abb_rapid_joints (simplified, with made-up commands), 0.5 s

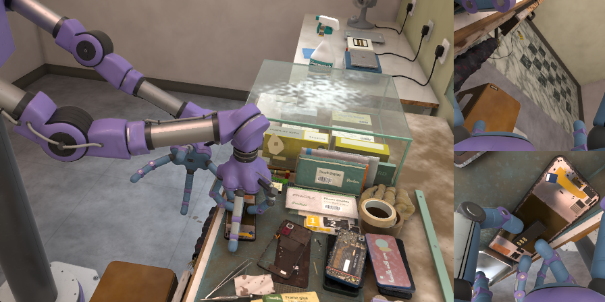R joints 46 6 51 45 -119 -124, 731 -320 11, 1 1 -100, -94 33 -1, 32, tips 0 -26 163, 140 0 163, 0 26 162, -140 0 163. L joints 52 -19 10 91 -97 99, 577 -233 20, -31 -90 -31, -4 -31 95, 195, tips 0 137 159, 138 1 162, 0 -138 162, -138 0 162. Camera 539 -1075 725, 16 81 -56, 99 -16 4
T_ROB_R: MoveAbsJ [46.2,5.7,51.0,45.1,-119.3,-123.7], v10, fine, tool0;
T_ROB_R: g_MoveTo 31.8;
T_ROB_R: Set_thumb [0.0,-25.6,163.1];
T_ROB_R: Set_index [140.0,0.0,162.8];
T_ROB_R: Set_middle [0.0,25.8,162.4];
T_ROB_R: Set_ring [-140.1,0.0,162.7];
T_ROB_L: MoveAbsJ [52.1,-19.0,10.5,91.0,-96.8,99.1], v10, fine, tool0;
T_ROB_L: g_MoveTo 195.4;
T_ROB_L: Set_thumb [0.0,137.2,158.7];
T_ROB_L: Set_index [137.6,1.4,161.8];
T_ROB_L: Set_middle [0.0,-138.3,161.7];
T_ROB_L: Set_ring [-138.3,0.0,161.7];

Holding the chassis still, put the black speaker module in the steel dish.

T_ROB_R: MoveAbsJ [46.2,5.7,50.9,45.1,-119.2,-123.7], v10, fine, tool0;
T_ROB_R: g_MoveTo 18.5;
T_ROB_R: Set_thumb [0.0,-17.3,161.8];
T_ROB_R: Set_index [144.9,0.0,158.4];
T_ROB_R: Set_middle [0.0,17.0,161.6];
T_ROB_R: Set_ring [-145.1,0.0,158.7];
T_ROB_L: MoveAbsJ [51.2,-19.0,12.0,91.0,-97.6,100.6], v20, fine, tool0;
T_ROB_L: Set_index [139.2,-3.2,160.6];
T_ROB_L: Set_middle [0.0,-138.7,161.5];
T_ROB_L: Set_ring [-138.7,0.0,161.5];
